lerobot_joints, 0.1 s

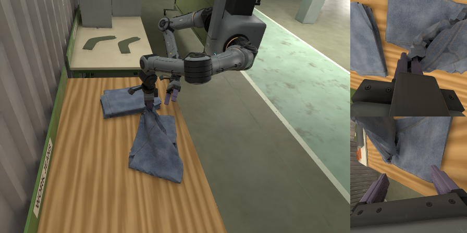R joints 62 44 -125 125 15 -26 -68, 293 13 931, 30 77 -57, 24 -64 -73, 92. L joints 100 40 -116 107 -61 12 -27, 441 160 1018, -10 -21 -97, 6 98 -21, 11. Torso joints 518. Base. Camera 592 1172 1810, -22 -74 -64, -97 19 12
{"right_j1.pos": 61.6, "right_j2.pos": 44.0, "right_j3.pos": -125.3, "right_j4.pos": 125.1, "right_j5.pos": 15.2, "right_j6.pos": -25.5, "right_j7.pos": -67.9, "right_grip.pos": 98, "left_j1.pos": 100.1, "left_j2.pos": 39.7, "left_j3.pos": -115.5, "left_j4.pos": 107.3, "left_j5.pos": -60.9, "left_j6.pos": 12.1, "left_j7.pos": -26.6, "left_grip.pos": 12, "t1.pos": 518.1, "forward.pos": 0.0, "left.pos": 0.0, "turn_left.pos": 0.0}

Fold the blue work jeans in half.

{"right_j1.pos": 61.6, "right_j2.pos": 44.0, "right_j3.pos": -125.3, "right_j4.pos": 125.1, "right_j5.pos": 15.2, "right_j6.pos": -25.5, "right_j7.pos": -67.9, "right_grip.pos": 98, "left_j1.pos": 98.7, "left_j2.pos": 38.6, "left_j3.pos": -115.4, "left_j4.pos": 107.0, "left_j5.pos": -59.7, "left_j6.pos": 10.6, "left_j7.pos": -25.9, "left_grip.pos": 5, "t1.pos": 518.1, "forward.pos": 0.0, "left.pos": 0.0, "turn_left.pos": 0.0}
